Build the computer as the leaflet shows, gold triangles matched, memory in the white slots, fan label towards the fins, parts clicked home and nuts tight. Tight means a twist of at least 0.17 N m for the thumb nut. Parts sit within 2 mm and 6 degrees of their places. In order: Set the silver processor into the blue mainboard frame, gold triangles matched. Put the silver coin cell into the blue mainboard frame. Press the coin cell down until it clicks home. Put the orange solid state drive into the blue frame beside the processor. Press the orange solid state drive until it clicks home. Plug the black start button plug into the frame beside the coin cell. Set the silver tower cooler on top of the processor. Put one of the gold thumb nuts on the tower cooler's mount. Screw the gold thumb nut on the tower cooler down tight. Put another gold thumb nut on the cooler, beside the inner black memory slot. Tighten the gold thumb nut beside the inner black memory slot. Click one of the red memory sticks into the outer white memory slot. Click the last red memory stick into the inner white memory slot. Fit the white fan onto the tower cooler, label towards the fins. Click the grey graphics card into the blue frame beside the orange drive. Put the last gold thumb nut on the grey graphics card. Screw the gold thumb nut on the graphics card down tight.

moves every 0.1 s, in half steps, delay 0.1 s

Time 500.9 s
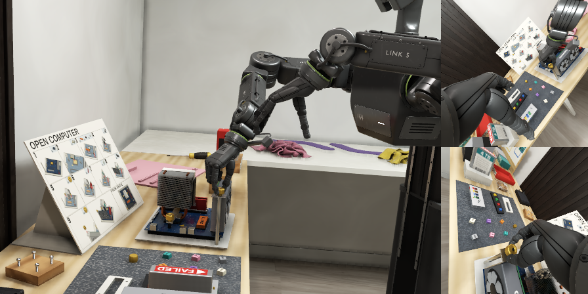C512 R501592552500600500422500438007t509526605i516553606m506538558r492534553l482534547e530518637 L531543502500600500595500470081t513510603i518411604m503410605r489410602l476412586e623506470

Rt508517494i500484495
Rt503498500i497502500
Rt502495500i497505500
hold
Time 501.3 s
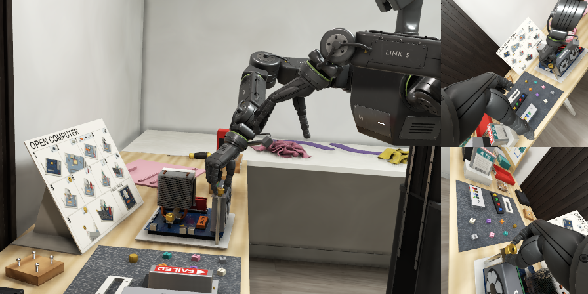C512 R501592553500600500422500438009t512524605i513555606m506538558r492534553l482534547e530518637 L531543502500600500595500470081t513510603i518411604m503410605r489410602l476412586e623506470

Rt496498500i504502500
Rt490501500i510499500
Rt486505500i513495500
Rt489507499i510493499
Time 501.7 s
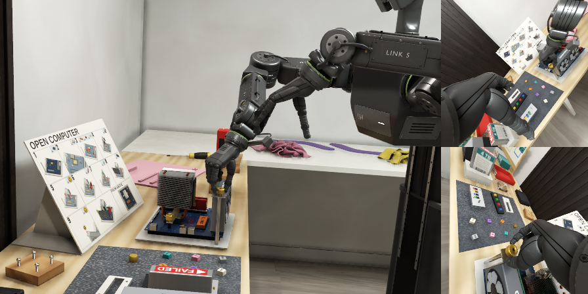C512 R502592552500600500422500438013t507522605i519557606m506538558r492534553l482534547e530518637 L531543502500600500595500470081t513510603i518411604m503410605r489410602l476412586e623506470

Rt497509499i503491499
Rt507513499i496488497
Rt511515498i492485495
Rt513510499i493489496
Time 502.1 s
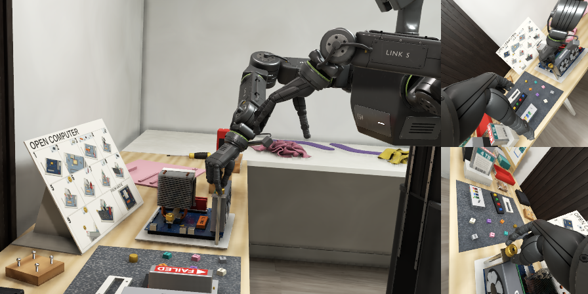C512 R502592552500600500422500438001t501530604i524548605m506538558r492534553l482534547e530518637 L531543502500600500595500470081t513510603i518411604m503410605r489410602l476412586e623506470

Rt513510498
hold
Rt512512496
Rt512514495i496487494
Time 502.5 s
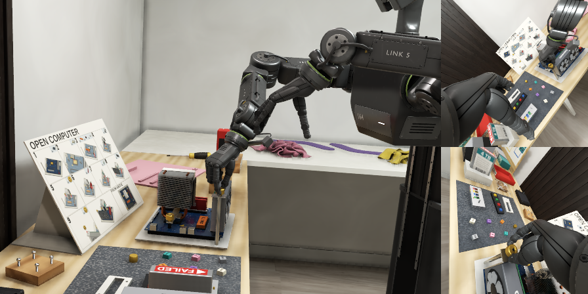C512 R502591552500600500422500438004t505527605i521550606m506538558r492534553l482534547e530518637 L531543502500600500595500470081t513510603i518411604m503410605r489410602l476412586e623506470

Rt511515494i495487494
Rt511516494i495486494
hold
Rt508518494
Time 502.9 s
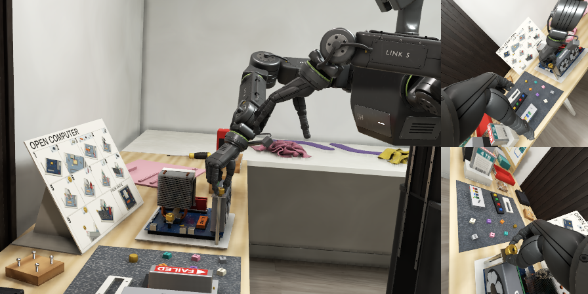C512 R501592552500600500422500438008t511525605i515553606m506538558r492534553l482534547e530518637 L531543502500600500595500470081t513510603i518411604m503410605r489410602l476412586e623506470

Rt502500499i498501500
Rt500497499i498504500
Rt500496500i498505500
Rt497497500i501503500
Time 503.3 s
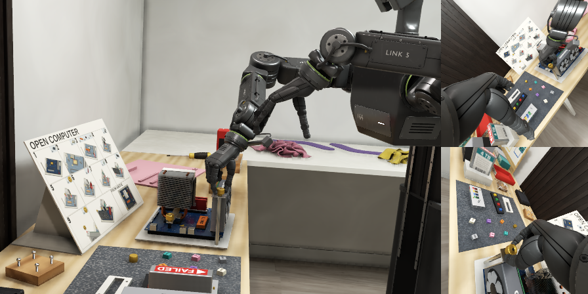C512 R502592552500600500422500438011t513523604i513556606m506538558r492534553l482534547e530518637 L531543502500600500595500470081t513510603i518411604m503410605r489410602l476412586e623506470

Rt491499500i507500500
Rt487504500i512496500
Rt487507500i512494500
Rt494508500i506493499
